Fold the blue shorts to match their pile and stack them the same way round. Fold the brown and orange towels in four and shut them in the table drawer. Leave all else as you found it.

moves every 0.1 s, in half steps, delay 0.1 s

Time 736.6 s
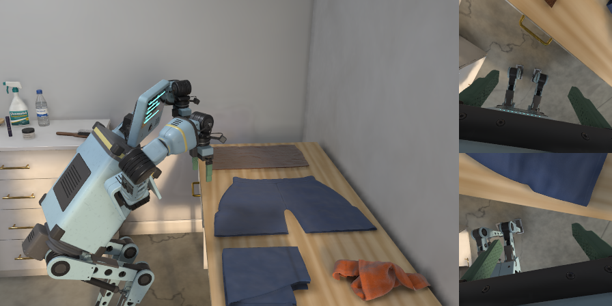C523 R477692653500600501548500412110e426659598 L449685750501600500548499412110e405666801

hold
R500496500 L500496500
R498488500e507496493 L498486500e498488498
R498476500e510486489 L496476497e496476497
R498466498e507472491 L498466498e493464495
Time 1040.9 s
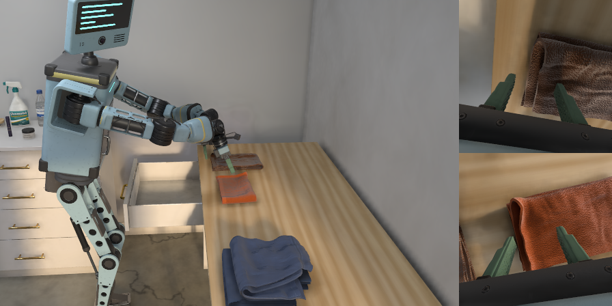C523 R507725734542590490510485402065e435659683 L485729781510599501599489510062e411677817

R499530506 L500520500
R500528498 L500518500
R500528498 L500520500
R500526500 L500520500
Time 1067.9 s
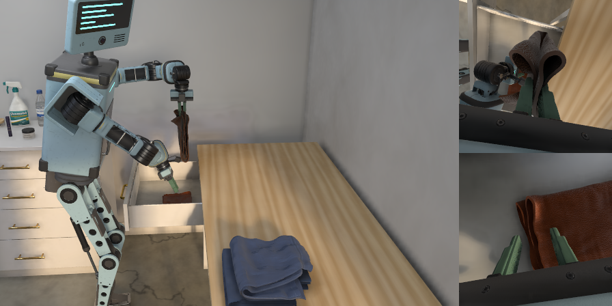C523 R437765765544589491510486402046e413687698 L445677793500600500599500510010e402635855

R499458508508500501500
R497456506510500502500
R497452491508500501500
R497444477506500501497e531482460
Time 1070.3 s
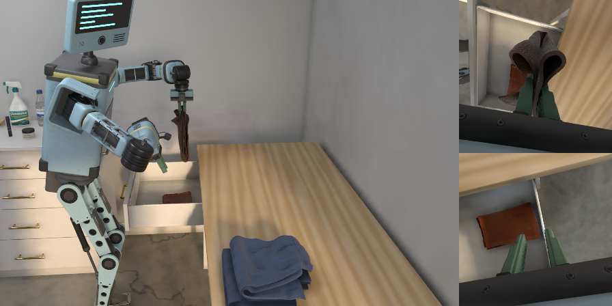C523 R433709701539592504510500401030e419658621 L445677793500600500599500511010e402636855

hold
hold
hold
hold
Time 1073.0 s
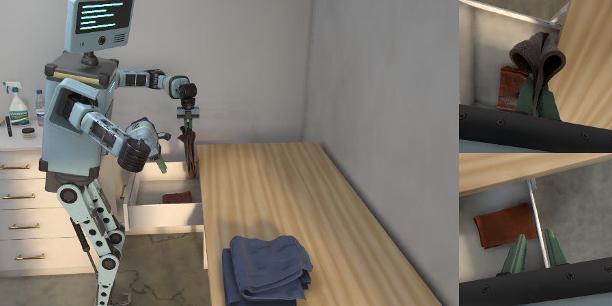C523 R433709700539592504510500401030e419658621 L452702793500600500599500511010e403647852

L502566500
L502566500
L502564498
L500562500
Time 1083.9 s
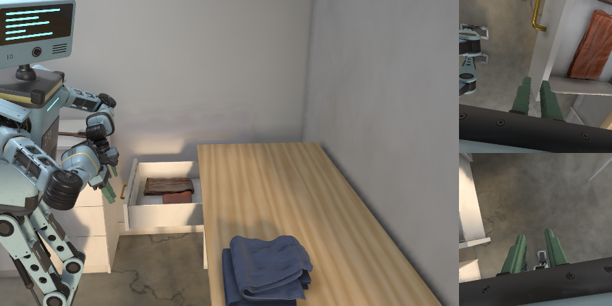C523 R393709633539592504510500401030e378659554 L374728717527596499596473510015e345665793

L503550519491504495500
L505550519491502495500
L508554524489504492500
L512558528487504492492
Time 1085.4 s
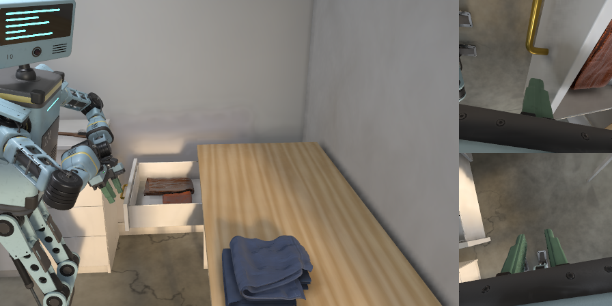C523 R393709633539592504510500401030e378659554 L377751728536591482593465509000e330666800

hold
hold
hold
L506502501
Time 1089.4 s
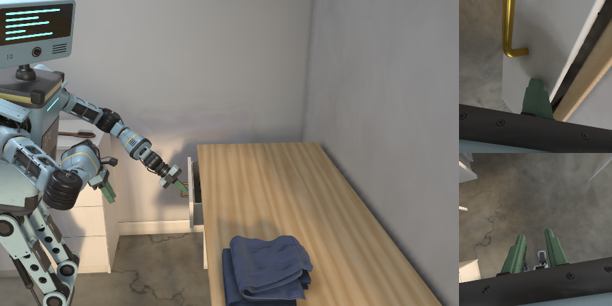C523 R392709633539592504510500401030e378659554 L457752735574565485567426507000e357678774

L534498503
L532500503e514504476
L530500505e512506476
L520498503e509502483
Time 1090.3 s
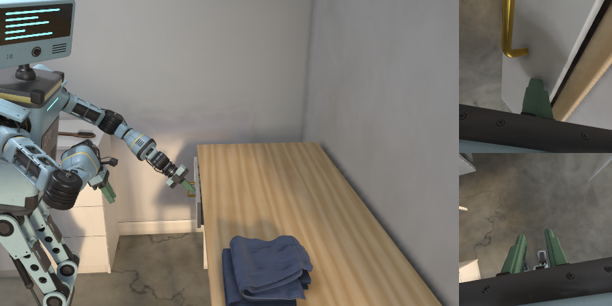C523 R392709633539592504510500401030e378659554 L463752736575565485566426507000e361678768

L524502504
L522502503
L522504503
L522504503
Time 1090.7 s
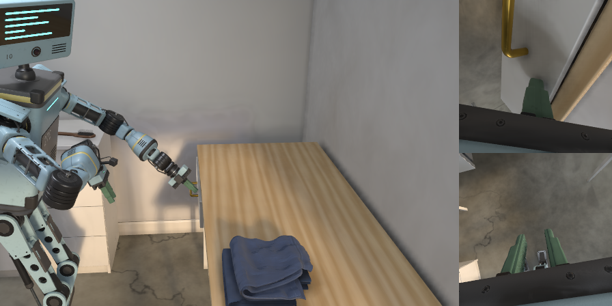C523 R392709633539592504510500401030e378658554 L467752736576564485565424507000e363677765

L520506503500500498500
L520506503
hold
hold
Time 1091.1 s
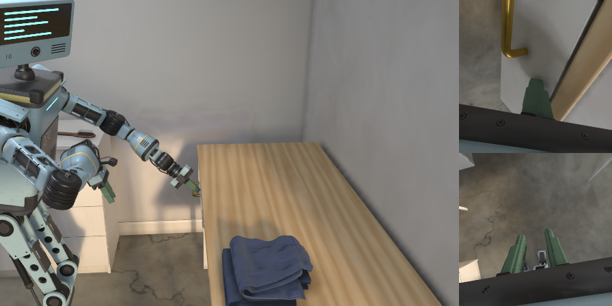C523 R392709633539592504510500401030e378659554 L469752737576563485564424507000e365677762

L516506502
hold
R504502501500500500505 L514504502
R506502501 L500498502502498502500
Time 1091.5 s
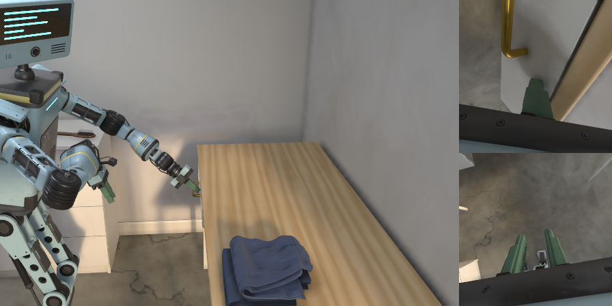C523 R392709633539592504510500401030e378659554 L469752737576563485565424507000e365677763

R506502501500500500506 L484490501501498504500
L468482499499500504500
R496498499500500500505 L458480497499500506500
L458480497499500506500
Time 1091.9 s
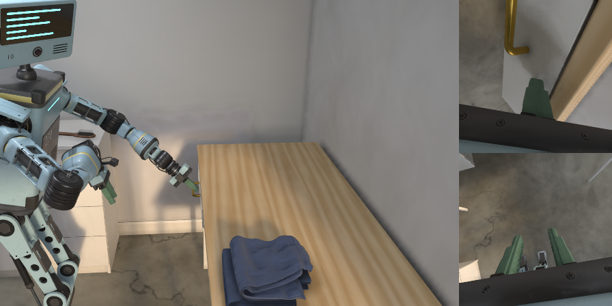C523 R393710633539592504510500401046e378659554 L465750736574566486567426507000e361676770

R500500500500500500506 L460480498499500506517
L454470499500500512500e487468546
R500500500500500500506 L448454498501498518535
L443446499501498520500
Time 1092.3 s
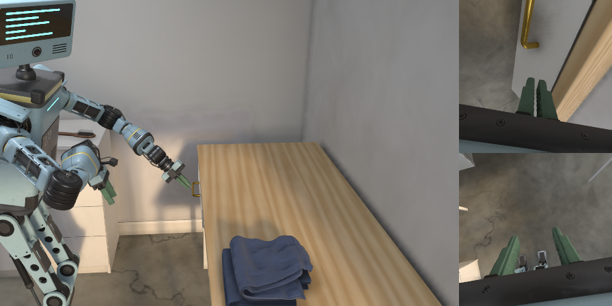C523 R393709633539592504510500401057e378659554 L455744736569571486572431507020e357670780

R500500500500500500506 L441450499501498520525
L441450499503498521500
R500500500500500500507 L441450499503498523521
R500500500 L443448499501498522500
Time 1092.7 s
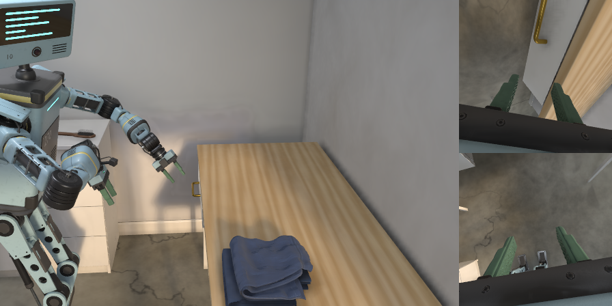C523 R393709633539592504510500401070e378659554 L442732736558581489581442508059e354661789

L448452498501498520500
L466468499
hold
L500500500500500502500
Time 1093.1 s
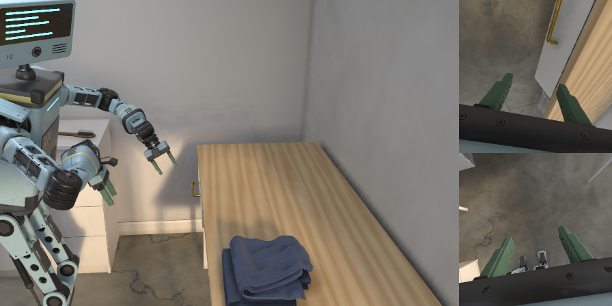C523 R393709633539592504510500401071e378659554 L433724736549586490587452509070e352657792

hold
hold
hold
hold
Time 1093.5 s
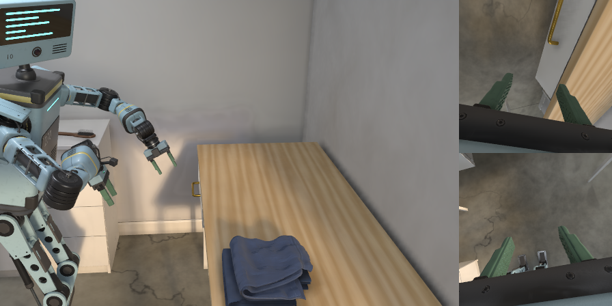C523 R393709633539592504510500401071e378659554 L433724736549587490587452509070e352657792

hold
hold
hold
hold
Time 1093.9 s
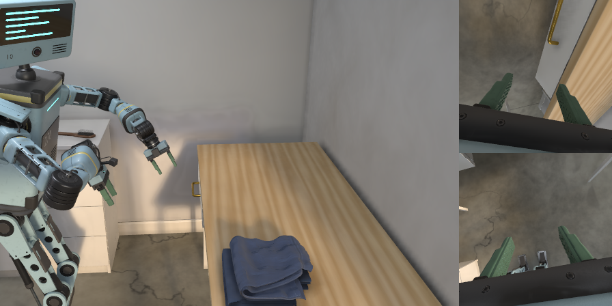C523 R393709633539592504510500401071e378659554 L433724736549587490587452509070e352657792

hold
hold
hold
hold
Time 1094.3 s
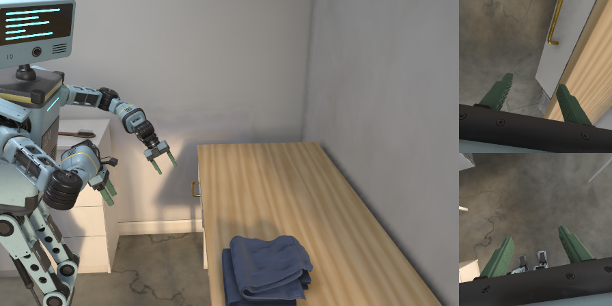C523 R393709633539592504510500401071e378659554 L433724736549587490587452509070e352657792

done
